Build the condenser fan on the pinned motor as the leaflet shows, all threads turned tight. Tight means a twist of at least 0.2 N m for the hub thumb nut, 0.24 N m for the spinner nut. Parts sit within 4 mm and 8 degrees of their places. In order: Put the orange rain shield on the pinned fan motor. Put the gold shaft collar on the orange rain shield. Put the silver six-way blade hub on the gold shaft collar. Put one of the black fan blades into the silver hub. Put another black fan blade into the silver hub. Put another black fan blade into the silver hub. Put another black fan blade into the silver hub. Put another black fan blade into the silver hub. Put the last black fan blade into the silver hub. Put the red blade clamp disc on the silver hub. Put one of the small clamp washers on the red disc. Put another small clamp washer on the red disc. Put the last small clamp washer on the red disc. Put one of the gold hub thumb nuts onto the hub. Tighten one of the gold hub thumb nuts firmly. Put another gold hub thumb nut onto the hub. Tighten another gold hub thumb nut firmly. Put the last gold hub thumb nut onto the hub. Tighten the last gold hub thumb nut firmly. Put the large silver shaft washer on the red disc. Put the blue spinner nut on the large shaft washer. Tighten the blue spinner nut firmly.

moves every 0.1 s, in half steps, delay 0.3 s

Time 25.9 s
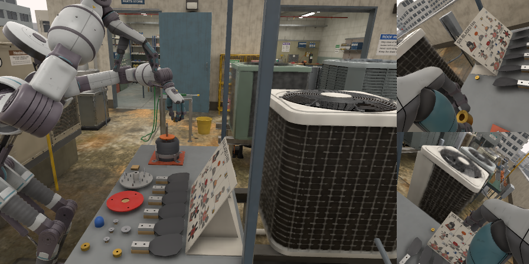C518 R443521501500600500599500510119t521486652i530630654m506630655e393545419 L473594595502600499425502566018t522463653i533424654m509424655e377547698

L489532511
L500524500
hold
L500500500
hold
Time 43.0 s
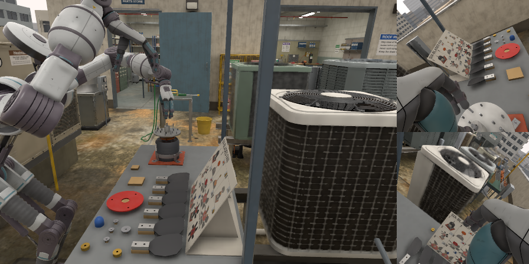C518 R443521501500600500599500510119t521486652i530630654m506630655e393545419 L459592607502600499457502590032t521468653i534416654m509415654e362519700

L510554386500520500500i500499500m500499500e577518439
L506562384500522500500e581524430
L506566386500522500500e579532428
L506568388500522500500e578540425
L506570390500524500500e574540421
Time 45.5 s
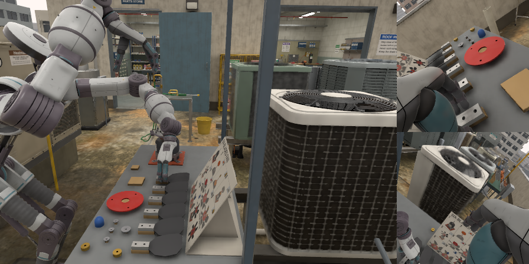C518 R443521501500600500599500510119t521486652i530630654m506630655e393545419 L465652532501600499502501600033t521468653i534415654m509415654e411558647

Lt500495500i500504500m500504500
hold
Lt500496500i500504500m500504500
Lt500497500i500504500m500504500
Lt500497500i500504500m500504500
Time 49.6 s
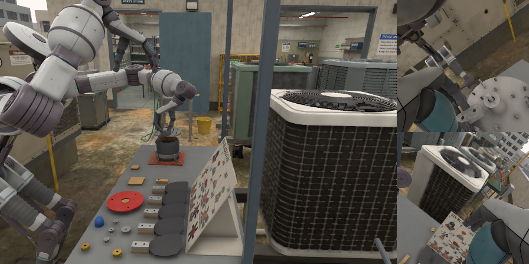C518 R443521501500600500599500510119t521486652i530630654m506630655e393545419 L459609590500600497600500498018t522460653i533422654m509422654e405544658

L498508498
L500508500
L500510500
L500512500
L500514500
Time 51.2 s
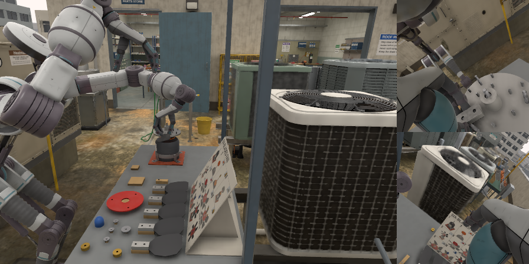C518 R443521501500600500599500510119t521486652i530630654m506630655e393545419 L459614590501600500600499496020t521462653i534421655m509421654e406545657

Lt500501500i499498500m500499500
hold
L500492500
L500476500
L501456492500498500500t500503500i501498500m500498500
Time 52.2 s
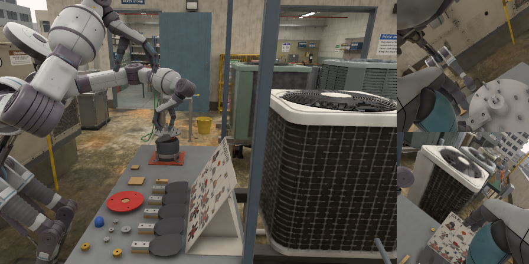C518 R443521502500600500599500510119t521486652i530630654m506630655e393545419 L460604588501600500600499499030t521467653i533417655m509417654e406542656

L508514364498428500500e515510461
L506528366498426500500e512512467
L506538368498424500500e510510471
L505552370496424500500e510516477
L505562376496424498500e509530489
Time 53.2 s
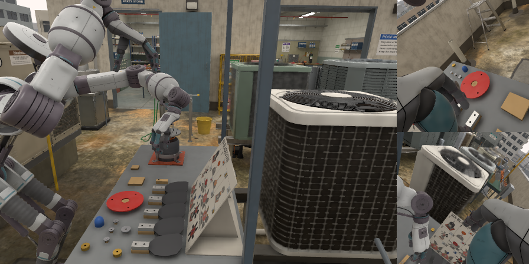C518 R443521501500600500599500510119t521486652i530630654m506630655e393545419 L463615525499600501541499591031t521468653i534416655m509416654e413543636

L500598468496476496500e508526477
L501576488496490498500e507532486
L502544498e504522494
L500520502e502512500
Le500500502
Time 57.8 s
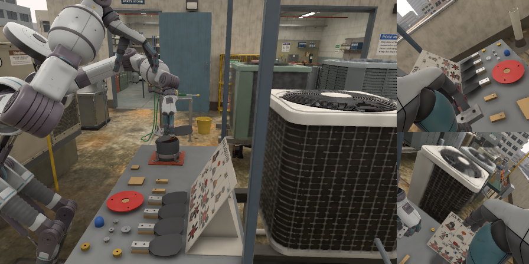C518 R443521501500600500599500510119t521486652i530630654m506630655e393545419 L469596554502600500479501598018t521462652i533424655m508424654e395520665

L516470632502484500500e448526576
L516490636500484500500e448534574
L516512632500484500500e451530565
L514546617502486500500e460534553
L511578597502488500500e471542544
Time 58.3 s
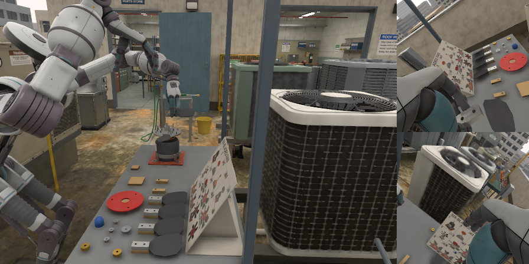C518 R443521501500600500599500510119t521486652i530630654m506630655e393545419 L472583586503600500465501594018t521462652i533424655m508424654e380519685

L505602563e488546529
L504602534500496500500e497540518
L501582512
L500552502
L500522498
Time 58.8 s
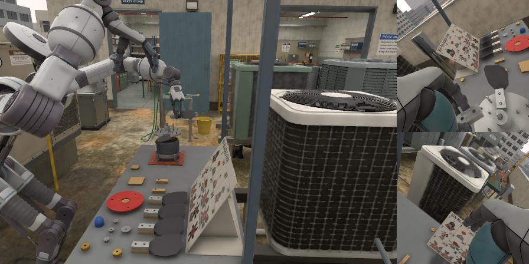C518 R443521501500600500599500510119t521486652i530630654m506630655e393545419 L474597613503600500455501589018t521462652i533424655m508424654e370529698

Lt501475492
L500500500
hold
hold
hold
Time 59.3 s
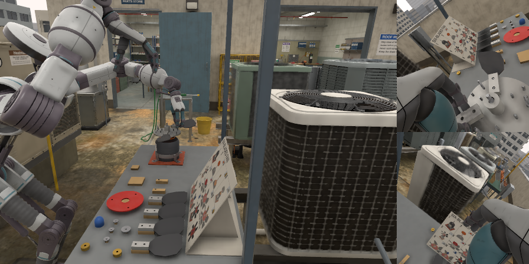C518 R443521501500600500599500510119t521486652i530630654m506630655e393545419 L475609615503600500454501589018t521462652i533424655m508424654e371535699

L500504500500496502500
L498506498500492502500
L498508498500492502500
L500508500
L500510500
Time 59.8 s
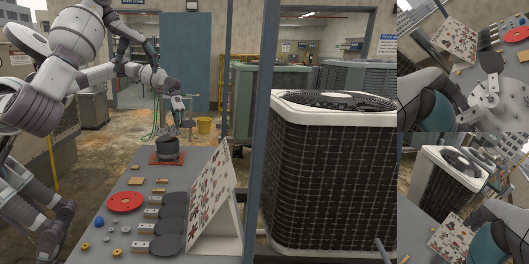C518 R443521501500600500599500510119t521486652i530630654m506630655e393545419 L475609615502600500454501589018t520462652i533424654m508423654e371535699

L500512500
L500512500
L500512500
L500508500t504475491m500512495
Le500494498
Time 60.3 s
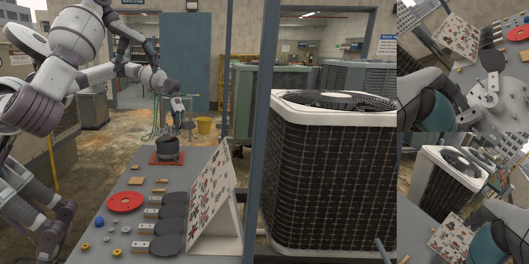C518 R443521501500600500599500510119t521486652i530630654m506630655e393545419 L475612615501600500451500587018t520462652i533424654m508423654e371535699

hold
hold
hold
hold
Lt502487497i499507498m499506498
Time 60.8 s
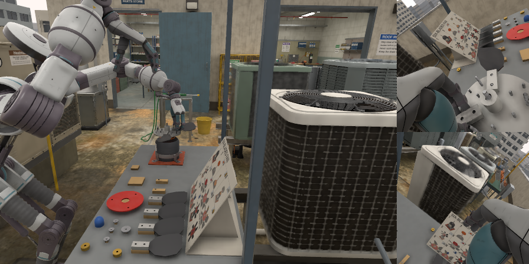C518 R443521501500600500599500510119t521486652i530630654m506630655e393545419 L475614615502600500451501587018t520462652i533424655m509423654e372535699

Lt500500501i500501500m500501500
Lt500501500i500499500m500499500
hold
Lt500500499i500499500m500499500
Li500498500m500499500
Lt500501500i500497500m500498500
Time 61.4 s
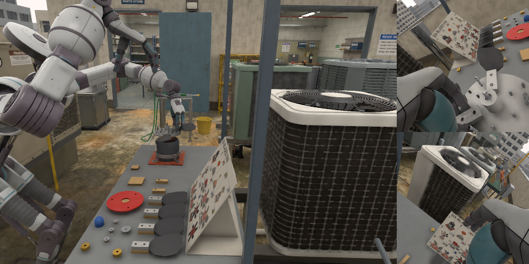C518 R443521501500600500599500510119t521486652i530630654m506630655e393545419 L475614615502600500451501587021t520465653i533423655m509422655e372535699

Lt500501500i500497500
L500492500
L500476500t500499500i500498500
L496450494t500502500i500496500m500497500
L491426481500502500500t501502500i500496500m500496500e492462493
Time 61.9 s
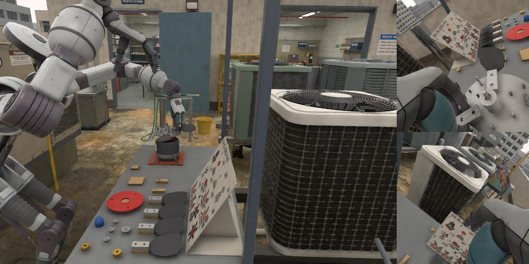C518 R443521501500600500599500510119t521486652i530630654m506630655e393545419 L475614615501600500451501587025t520466653i533421654m509420655e372535699

L477418452500504500500
L462430417500506500500t501501501
L452456388500510500500e518460467
L453478374500514500500e531464456
L457500369500516502500e544472445
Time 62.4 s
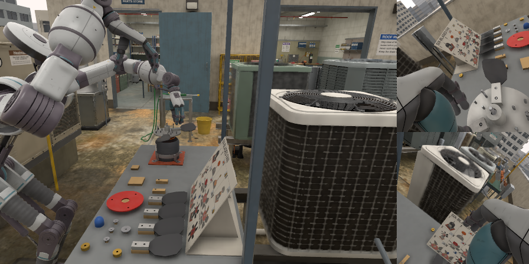C518 R443521502500600500599500510119t521486652i530630654m506630655e393545419 L473600611502600500452501588031t520468653i533416655m509416655e370529698

L464512367500516502500e553482438
L468522367500518502500e559490430
L472528366498518500500e562496424
L478534366498518500500e564504418
L482538366498518500500e567512411
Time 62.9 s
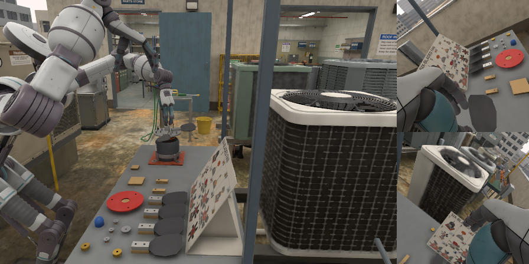C518 R443521501500600500599500510119t521486652i530630654m506630655e393545419 L461596579501600501462500593032t521468653i533416655m509416655e379520686

L488542367498518500500e567520405
L494546369498518500500e566526399
L498550369498518500500e562534396
L503554372500516500500
L507560374500516498500
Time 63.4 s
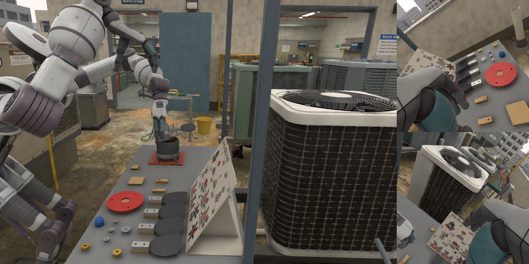C518 R443521501500600500599500510119t521486652i530630654m506630655e393545419 L456604545501600500477500597032t521468653i533416655m509416655e396521664

L513562377498518498500e550566389
L517568379498516498500e543568385
L523574383498514500500e534574386
L522584395498510500500e528582390
L527586412498508498500e517580407
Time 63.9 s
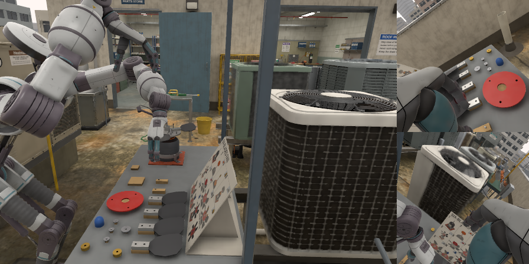C518 R443521501500600500599500510119t521486652i530630654m506630655e393545419 L457618513500600501493499600032t521468653i533416655m509416655e411534636

L518584439
L512564471
L506540494e502538494
hold
hold
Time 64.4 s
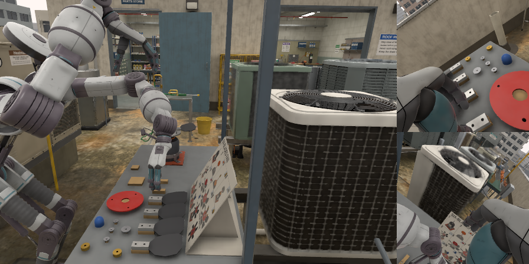C518 R443521501500600500599500510119t521486652i530630654m506630655e393545419 L463639488500600500502500600032t521468653i533416655m509416655e417553610

hold
hold
L500520500
L500538502
L500550502e500544500
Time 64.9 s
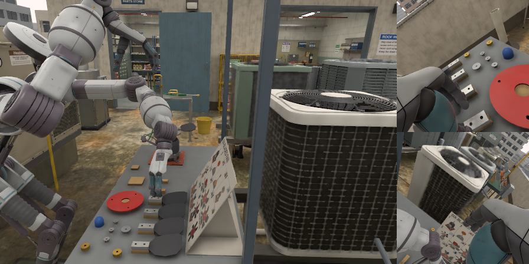C518 R443521501500600500599500510119t521486652i530630654m506630655e393545419 L464644487501600500502500600032t521468653i533416655m509416655e418558609

L502540500e500550502
L500526500
hold
hold
Lt501497500i500502500m500502500
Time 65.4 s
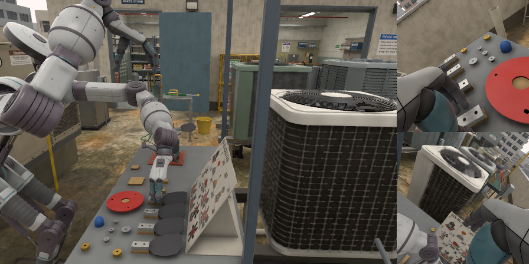C518 R443521501500600500599500510119t521486652i530630654m506630655e393545419 L464652487501600500502500600032t521468653i533416655m509416655e418566609

Lt501494500i500505500m500505500
Lm500505500
Lt500495500i500505500m500505500
Lt500498500i500505500m500505500
Lt500496499i500502500m500502499
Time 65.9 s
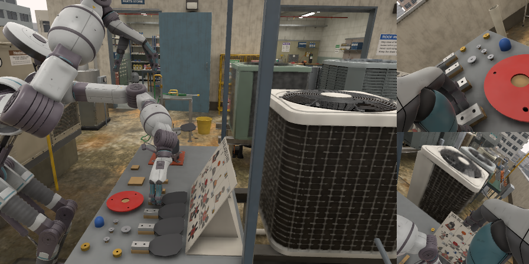C518 R443521501500600500599500510119t521486652i530630654m506630655e393545419 L464653487501600500502500600029t521466653i533417655m509417655e418567609

Lt501484495i499506498m499506497
Lt502474491i499510496m499510495
Lt503472490i498512495m499513494
Li498514495m499514494
hold
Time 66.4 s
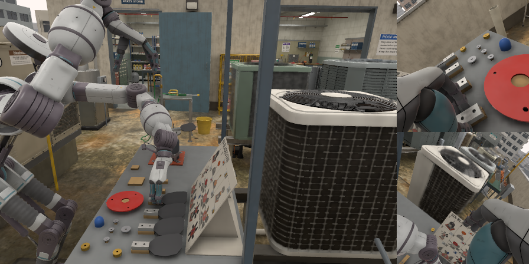C518 R443521501500600500599500510119t521486652i530630654m506630655e393545419 L464653487501600500502500600020t522462653i533422655m509422655e418567609

hold
L500484500i499513496
L498470502
L485464515
L468468532500496500500e499454544
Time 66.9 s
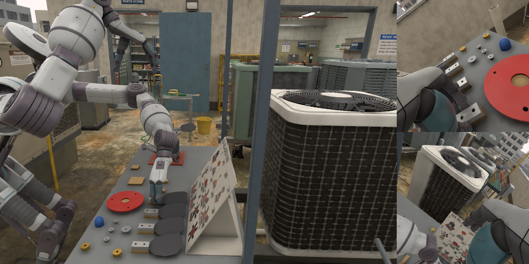C518 R443521501500600500599500510119t521486652i530630654m506630655e393545419 L464653487501600500502500600018t521460653i533422654m509422654e418567609

L446462556500486500500e495420570
L432454573500476500500e486386583
L434460575500468502500e477372571
L449466564500464502500e471364536
L460472555500464502500
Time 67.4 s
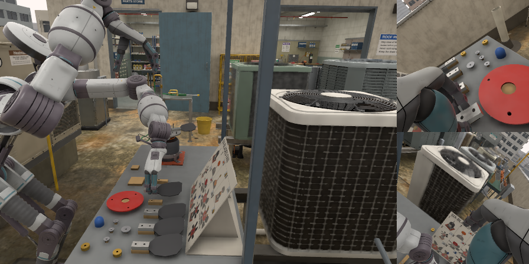C518 R444521501500600500599500510119t521486652i530630654m506630655e393545419 L458645493501600500498500600018t522460653i534422654m509422654e417557618

L464474552502466502500e462372499
L466478550502466502500e464400501
L470478548502466502500e472440522
L473480546500466502500e484488553
L475478544500466502500e492522576
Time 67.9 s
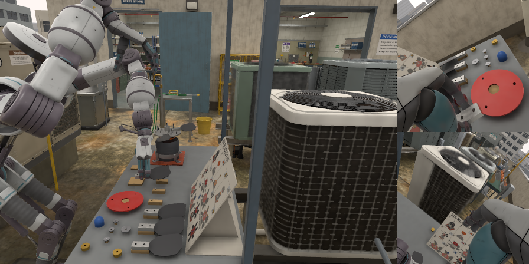C518 R443521501500600500599500510119t521486652i530630654m506630655e393545419 L444636510501600500466501594018t522460653i534422654m509422654e409523627

L472476554500458502500e491536590
L464462580502442500500
L456452603502428500500
L457446615502420500500e458478581
L463446622502416500500e453462565
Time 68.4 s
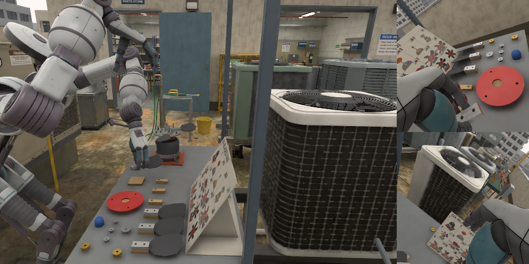C518 R444521501500600500599500510119t521486652i530630654m506630655e393545419 L436630523500600500437500577018t522460653i534422654m509422654e405520641

L475446624504416500500e452454553
L483452627504416502500e454468553
L493452630504416502500e460490559
L500454632506416502500
L514454631506416502500
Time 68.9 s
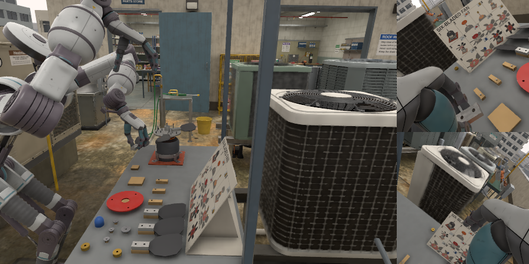C518 R443521501500600500599500510119t521486652i530630654m506630655e393545419 L427617553500600499402500517018t522460653i534422654m509422654e394515663

L525458630506416502500e471512546
L537462629506418502500
L547472628506424504500
L559480623504436502500e474502532
L562494613504452502500e478508528
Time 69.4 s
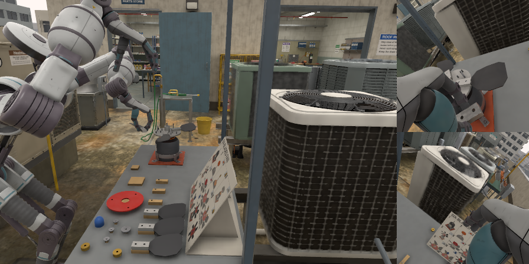C518 R443521501500600500599500510119t521486652i530630654m506630655e393545419 L429605586500600499415500447018t522460653i534422654m509422654e383515678

L558514588504472502500e486514523
L544534559504486502500
L526542528
L509538509
L500522500
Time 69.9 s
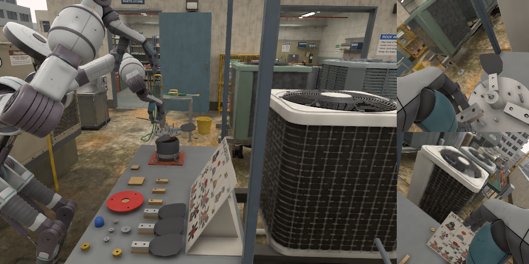C518 R443521501500600500599500510119t521486652i530630654m506630655e393545419 L443604614498600500445499416018t522460653i534422654m509422654e376519688

hold
hold
hold
L502504498
L502508498498502498500
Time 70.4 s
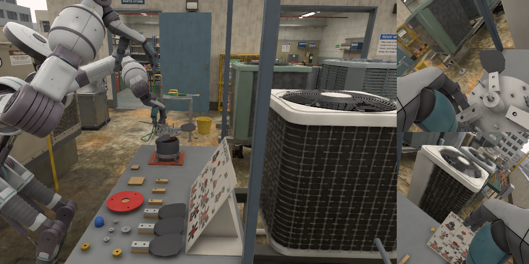C518 R443521501500600500599500510119t521486652i530630654m506630655e393545419 L445610616498600501447500416018t522460653i534422654m509422654e378523688

L502510500
L500508502
L500508500
L500510500
L500512500
